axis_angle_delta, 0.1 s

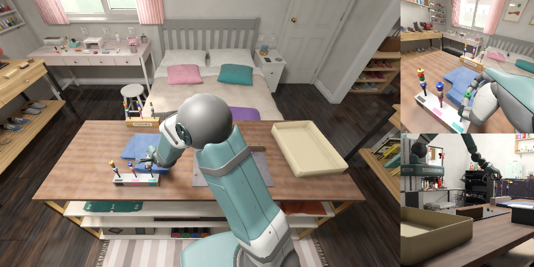R 496 345 1003, 0 50 -86, 100 -1 0, 3, tips 17 33 106, 19 58 108, 7 45 65. Base. Head -8 47. Camera -7 162 1680, 69 -10 -71, -14 -99 0

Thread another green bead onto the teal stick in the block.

position: 0.0 0.0 -0.2; rotation: 0.76 0.15 0.63 0.1; gripper: 0.0; thumb: 0.0 0.2 -0.1; index: 0.1 -0.4 -0.2; middle: 0.0 0.0 0.0
base: 0.0 0.0 0.0
